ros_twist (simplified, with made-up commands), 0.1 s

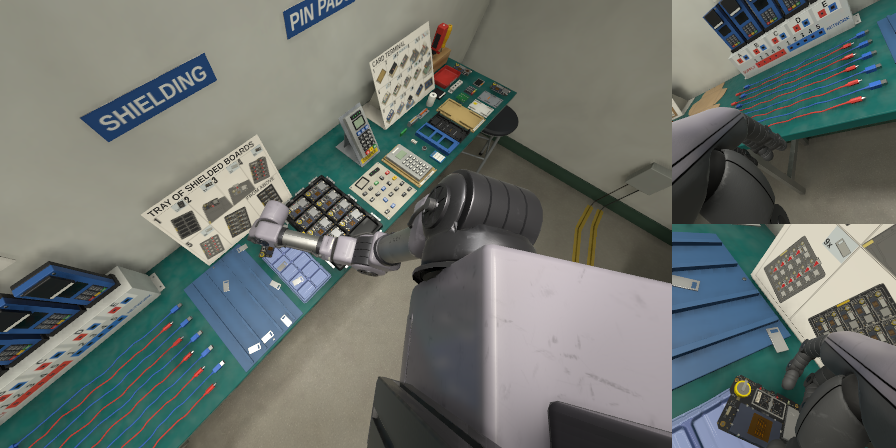R 499 -295 33, -19 11 -98, 98 -3 -20, 29, tips 15 16 108, 24 77 109, 5 43 74, -11 40 66, -27 38 59. L 299 360 194, 0 0 -100, -100 0 0, 96, tips 15 12 123, 26 -105 124, 5 -106 125, -16 -106 122, -40 -102 103. Base. Head -76 66. Camera 175 -58 900, 10 -40 -91, -97 -24 0

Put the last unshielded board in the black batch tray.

right_twist: {linear: {x: 0.005, y: 0.000, z: -0.009}, angular: {x: 0.00, y: 0.00, z: 0.00}}
right_gripper: {position: 0.029}
right_thumb: {thumb_x: 0.000, thumb_y: 0.000, thumb_z: 0.000}
right_index: {index_x: 0.000, index_y: 0.000, index_z: 0.000}
right_middle: {middle_x: 0.000, middle_y: 0.000, middle_z: 0.000}
right_ring: {ring_x: 0.000, ring_y: 0.000, ring_z: 0.000}
right_little: {little_x: 0.000, little_y: 0.000, little_z: 0.000}
left_twist: {linear: {x: 0.000, y: 0.000, z: 0.000}, angular: {x: 0.00, y: 0.00, z: 0.00}}
left_gripper: {position: 0.096}
left_thumb: {thumb_x: 0.000, thumb_y: 0.000, thumb_z: 0.000}
left_index: {index_x: 0.000, index_y: 0.000, index_z: 0.000}
left_middle: {middle_x: 0.000, middle_y: 0.000, middle_z: 0.000}
left_ring: {ring_x: 0.000, ring_y: 0.000, ring_z: 0.000}
left_little: {little_x: 0.000, little_y: 0.000, little_z: 0.000}
cmd_vel: {linear: {x: 0.000, y: 0.000}, angular: {z: 0.00}}
head: {pan: 0.00, tilt: 0.00}
